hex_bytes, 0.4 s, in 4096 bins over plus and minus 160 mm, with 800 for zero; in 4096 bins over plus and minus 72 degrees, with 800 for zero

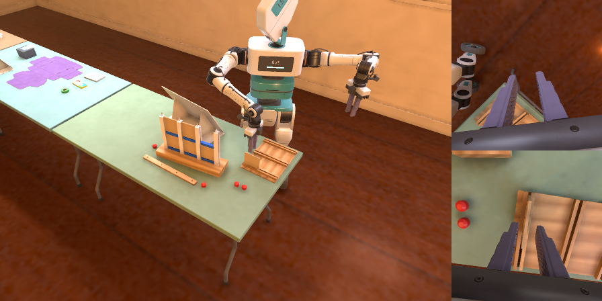R 156 1178 1342, 0 100 0, 55 0 83, 30. L 677 972 1410, 0 100 0, 33 0 -94, 32. Base. Camera 1334, 0 66 75, 100 -1 0

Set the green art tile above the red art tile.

8038048317FE802808C47800800800800800800C07800800800
